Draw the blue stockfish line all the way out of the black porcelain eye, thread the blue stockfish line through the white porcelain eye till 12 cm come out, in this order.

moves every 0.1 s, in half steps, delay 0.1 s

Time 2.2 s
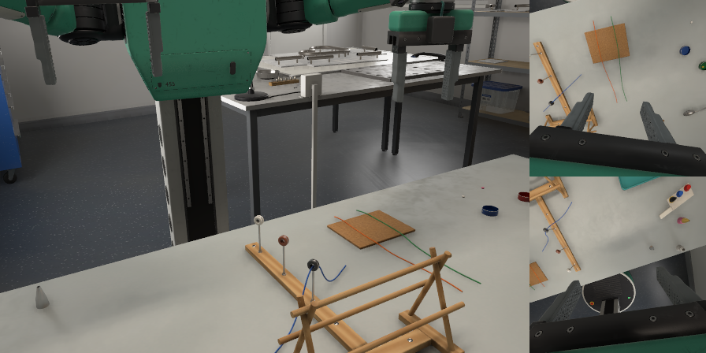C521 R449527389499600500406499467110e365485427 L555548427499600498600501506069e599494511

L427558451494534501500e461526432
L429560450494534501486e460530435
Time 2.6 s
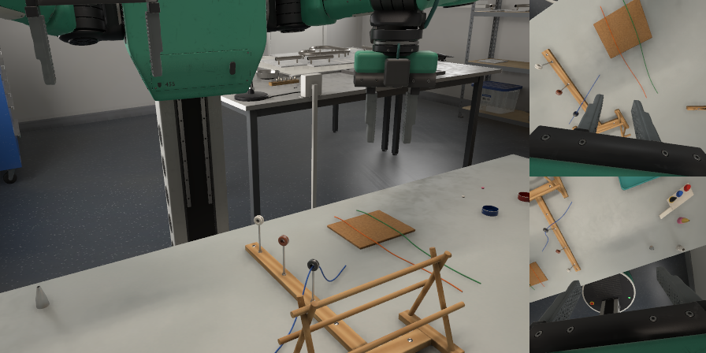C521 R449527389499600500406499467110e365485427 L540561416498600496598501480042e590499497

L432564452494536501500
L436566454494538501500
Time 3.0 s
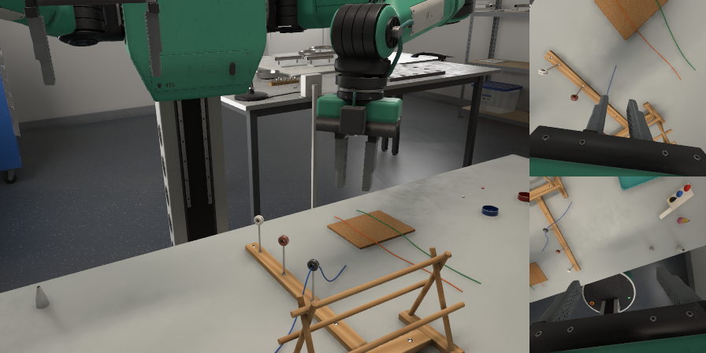C521 R449527389499600500406499467110e365485427 L526576406496600494590500456028e580508486

L469592480498512500500e464550470
L482590488498510500500e473548481
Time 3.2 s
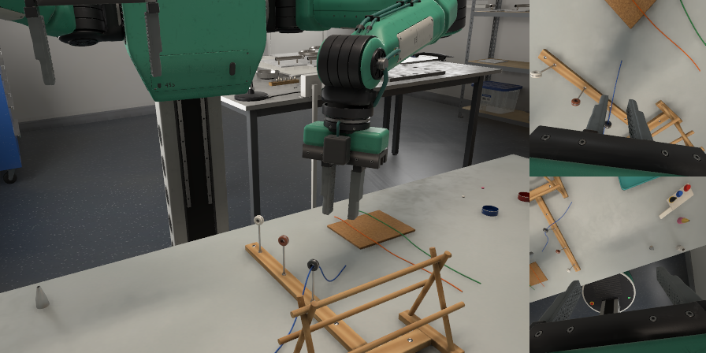C521 R449527389499600500406499467110e365485427 L523586403496600494587500451028e577513483

L491584495498508500500e480544488
L498576500
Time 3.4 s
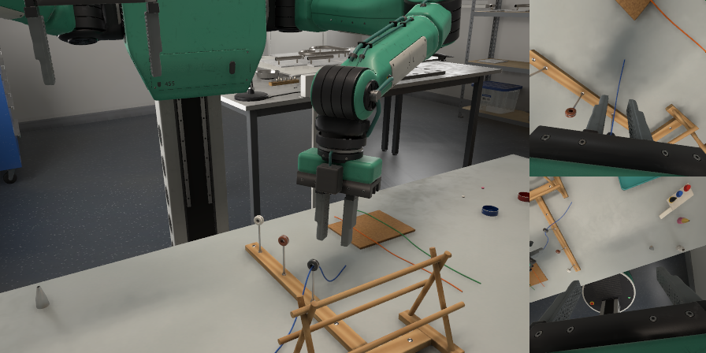C521 R449527389499600500406499467110e365485427 L522596402496600493586500448028e575518481

L500558502498500500500
L500542502
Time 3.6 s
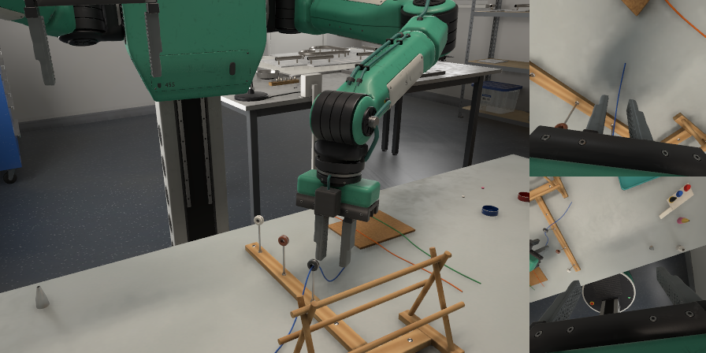C521 R449527389499600500406499467110e365485427 L522603402496600493585500448028e574522481

L500522502
hold
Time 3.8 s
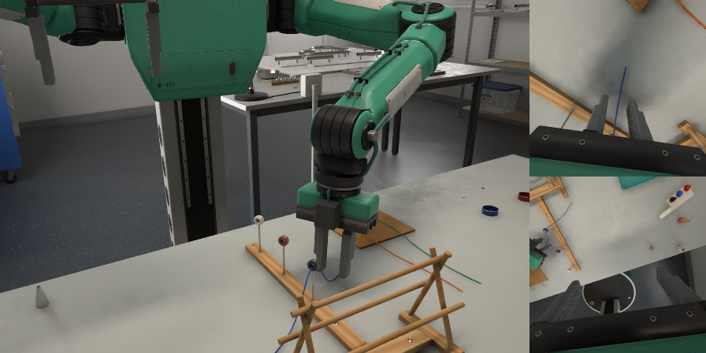C521 R449527389499600500406499467110e365485427 L522606402496600493585500448028e573523481

hold
hold
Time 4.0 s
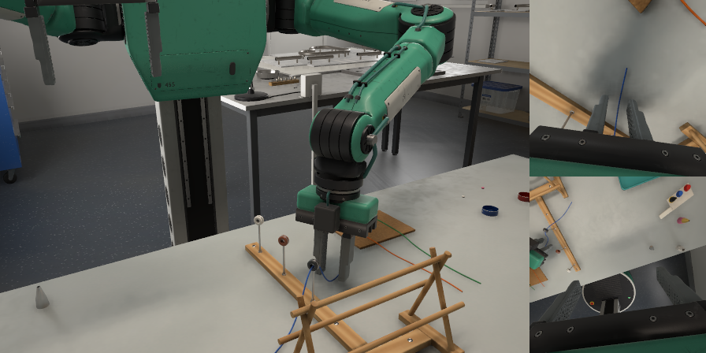C521 R449527389499600500406499467110e365485427 L522606402496600493585500448028e573523481

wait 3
L502496504
hold
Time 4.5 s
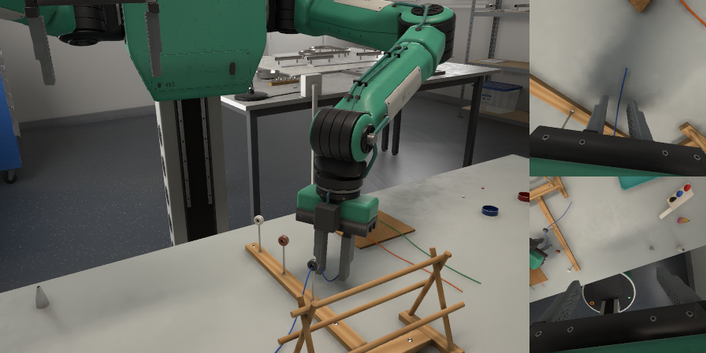C521 R449527389499600500406499467110e365485427 L522606402496600493586500448028e573523481

hold
hold
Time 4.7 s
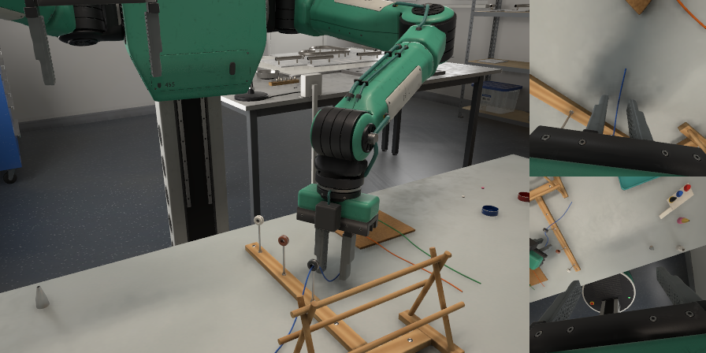C521 R449527389499600500406499467110e365485427 L522606403496600493586500448028e574523481

L498498502500500500496
L498502502
L500508500500500500497
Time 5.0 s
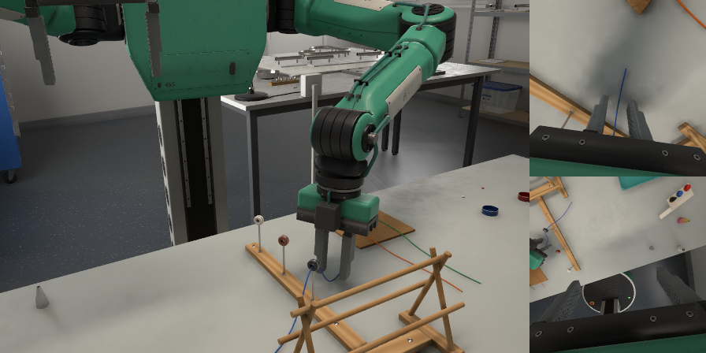C521 R449527389499600500406499467110e365485427 L522606403496600493586500448024e573523481

L502510500
L502510500500500500497
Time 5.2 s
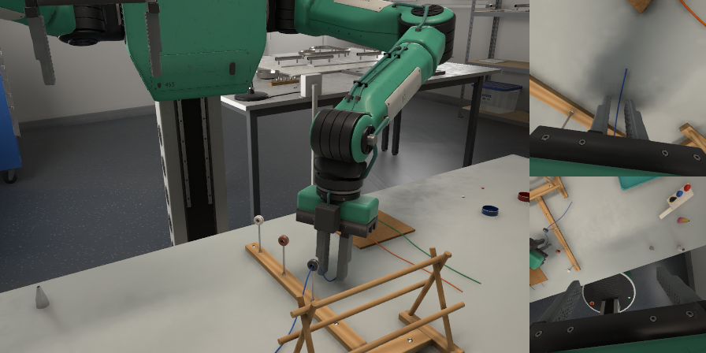C521 R449527389499600500406499467110e365485427 L522607402496600493586500448021e573524481

L500510500
L500510500
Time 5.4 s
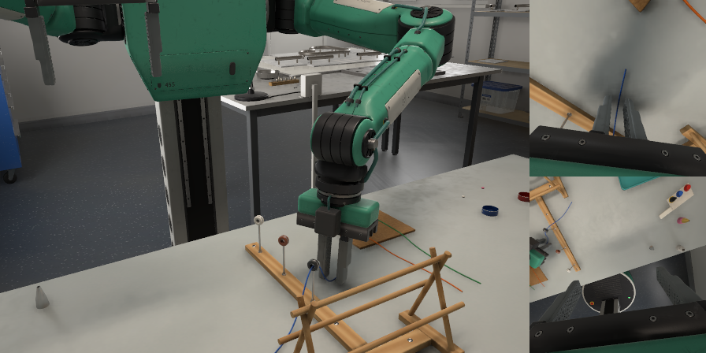C521 R449527389499600500406499467110e365485427 L522608402496600493586500448018e573525481

L500508502
L500498502
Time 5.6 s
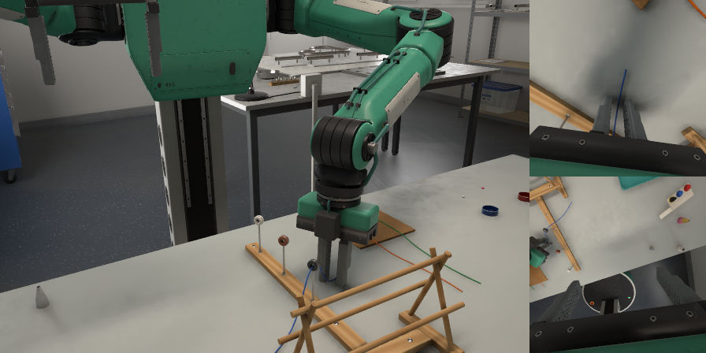C521 R449527389499600500406499467110e365485427 L522609402496600493586500448018e572525481

hold
hold
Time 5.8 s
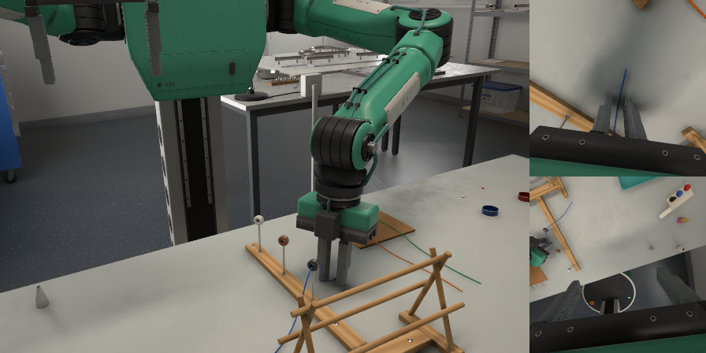C521 R449527389499600500406499467110e365485427 L522609402496600493586500448018e572525481

hold
hold
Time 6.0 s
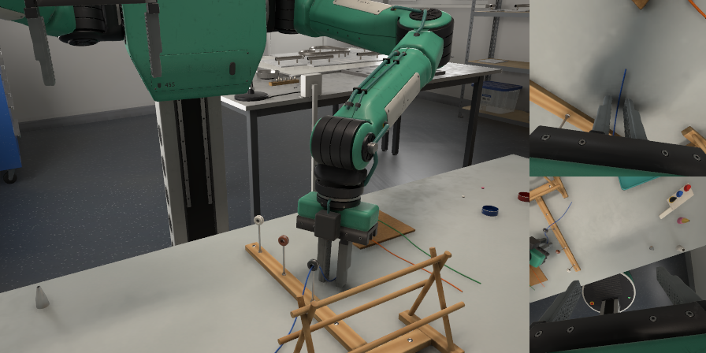C521 R449527389499600500406499467110e365485427 L522609402496600493586500448018e572525481

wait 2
L502498502498500500482
hold
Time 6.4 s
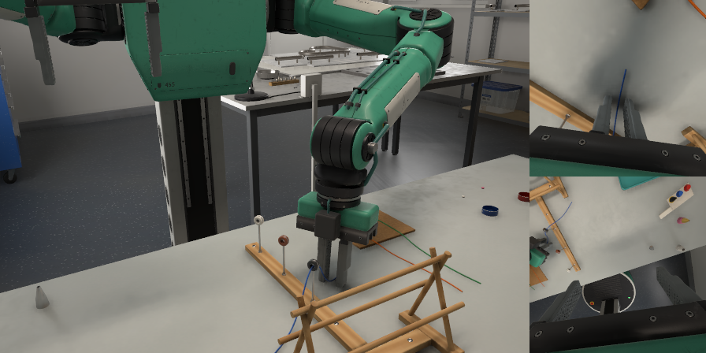C521 R449527389499600500406499467110e365485427 L522609402496600493586500448018e573525481

hold
hold
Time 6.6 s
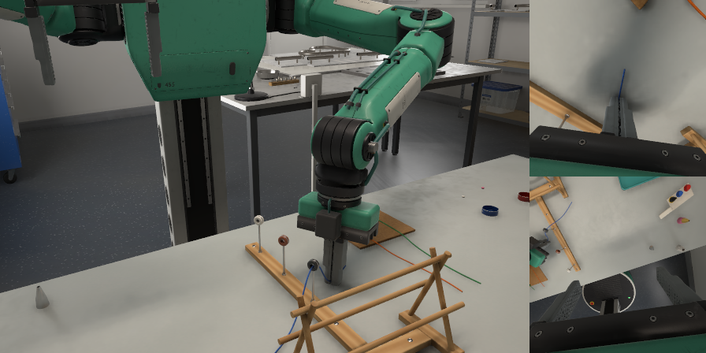C521 R449527389499600500406499467110e365485427 L522609402496600492586500448000e573525481

hold
hold
L501486506
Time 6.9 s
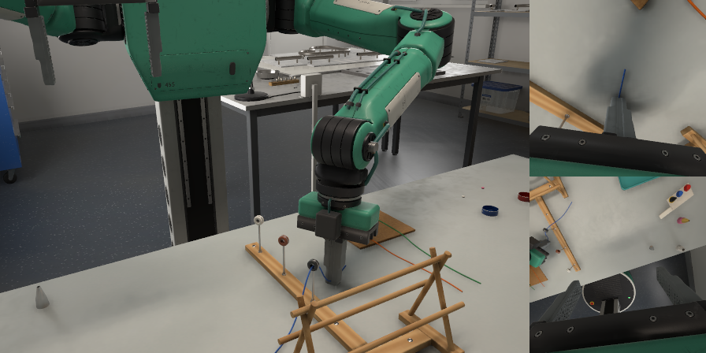C521 R449527389499600500406499467110e365485427 L522609402496600492586500448000e573525481

L503472510
L506452517500502500500
